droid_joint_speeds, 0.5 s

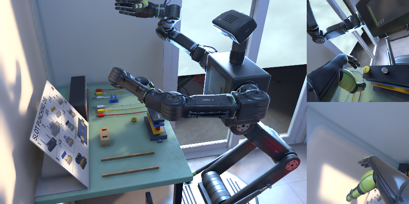R joints 116 52 -61 122 -144 89 -24, 469 -207 564, 85 51 17, 51 -86 2, 96, tips 15 -12 123, 21 106 124, 4 106 125, -13 107 122, -28 104 102. L joints 91 -3 -82 52 140 -95 -83, 401 -120 147, -25 -14 -96, 79 55 -28, 53, tips 15 -13 124, 24 -81 125, 7 -81 126, -10 -40 66, -22 -39 60. Torso joints 304. Camera 608 1001 815, -18 -83 -52, -98 21 0

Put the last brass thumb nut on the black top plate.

[-0.01, 0.01, 0.00, 0.01, 0.00, 0.00, 0.01, 0.00, 0.000, 0.000, 0.000, 0.000, 0.000, 0.000, 0.000, 0.000, 0.000, 0.000, 0.000, 0.000, 0.000, 0.000, 0.000, 0.13, 0.37, -0.29, 0.66, -0.21, 0.97, 1.06, 0.43, 0.000, 0.000, 0.000, 0.000, 0.000, 0.000, 0.000, 0.000, 0.000, 0.000, 0.000, 0.000, 0.000, 0.000, 0.000, 0.004]
